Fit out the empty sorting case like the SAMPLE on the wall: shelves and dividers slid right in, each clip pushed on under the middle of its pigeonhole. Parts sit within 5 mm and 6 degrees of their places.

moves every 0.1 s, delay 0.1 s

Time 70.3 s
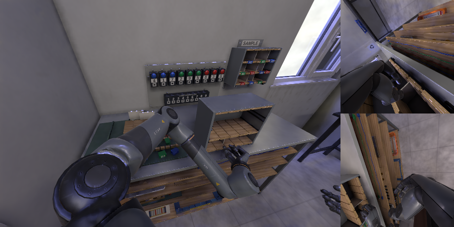C533 R638608294418507557515599508040t517519624i526575625m506575625r485575621e619556194 L574619349477512596405477480018t516470624i525436625m506436625r487460567e495565340 E545533

L443489489509497490500e474499508
L451490492508497492500
L461491494506497494500e468518503
L465492496505497495500e453539498
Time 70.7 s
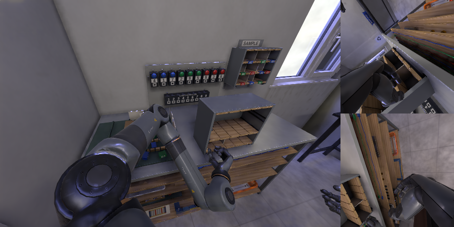C533 R638608294418507557515599508040t517519624i526575625m506575625r485575621e619556193 L550613342475503597403494475020t516471623i525435625m506435625r487460567e480568344 E545533

L457490502505494494500e441542493
L447486508504491494500e436531489
L448483519500488495500e437516487
L455482531495484497500e444506486
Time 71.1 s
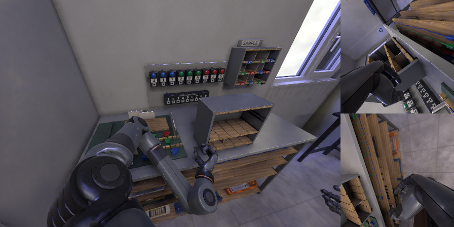C533 R638608294418507557515599508040t517519624i526575625m506575625r485575621e619556193 L533609343467502594406502467020t516471623i525435625m506435625r487460567e460580341 E545533

L465482543489481499500e457500487
L473484552485480501500e472491493
L477488555485479499500
L477492557486478495500
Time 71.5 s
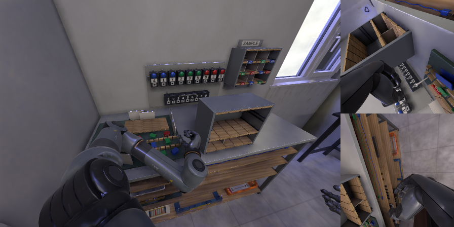C533 R638608294418507557515599508040t517519624i526575625m506575625r485575621e619556194 L516602360444516581418497443020t516471623i525435625m506435625r487460567e441579337 E545533

L475496557488479491500e491483501
L472498556490479489500e492482501
L470499555492478487500e493488500
L469501555494478485500e497493500
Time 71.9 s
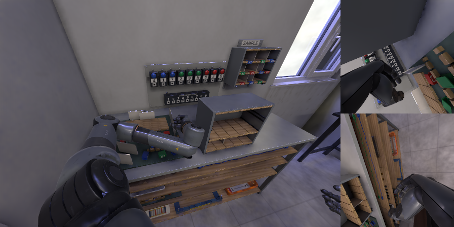C533 R638608294418507557515599508040t517519624i526575625m506575625r485575621e619556193 L504601383424536554440492421020t516471623i525435625m506435625r487460567e437572337 E545533

L468503555495478484500e498496500
L466503555495478484500
L465504554496477484500
L465505553497477483500
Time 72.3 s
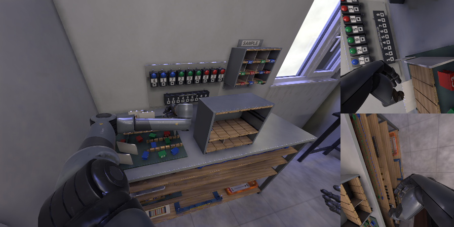C533 R638608294419507557515599508040t517519624i526575625m506575625r485575621e619556193 L490603406422558523468494405020t516471623i525435625m506435625r487460567e437571337 E545533

L465506553498478483500
L464506552499478483500
L471506541500482486500
L480504529500488490500
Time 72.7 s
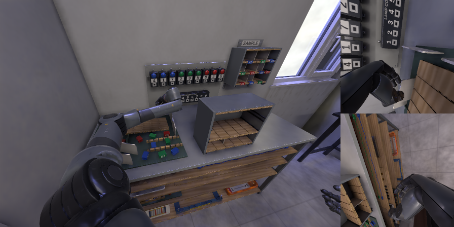C533 R638608294419508557515599508040t517519624i526575625m506575625r485575621e619556193 L474606430438578492505493400020t516471623i525435625m506435625r487460567e448573340 E545533

L489502516501493495500
L496500506
hold
hold
